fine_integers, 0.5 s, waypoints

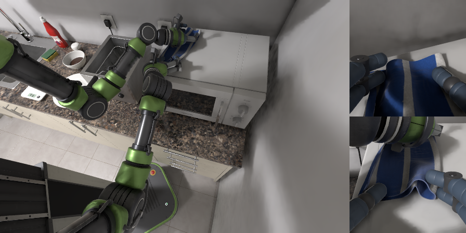R 508 289 1196, 75 57 -34, 63 -76 12, 50, tips 0 -33 145, 12 28 146, -12 41 147. L 674 405 1197, 82 45 -34, 43 -89 -14, 52, tips 0 37 146, 12 -31 146, -12 -33 147. Camera 320 -214 1669, 15 46 -87, 88 -46 -9
50837,28869,119586,-21780,-8899,-15946,4999,0,-3272,14491,1152,2820,14630,-1151,4054,14695,67402,40451,119724,-22791,-4021,-15315,5164,0,3658,14558,1151,-3096,14642,-1151,-3336,14722

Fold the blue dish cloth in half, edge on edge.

51212,28628,119844,-22109,-11027,-17268,6166,0,-4138,14557,1151,3798,14633,-1151,3802,14608,67505,40475,118902,-22991,-4139,-15274,7842,0,4889,14550,1152,-4505,14655,-1152,-4916,14682
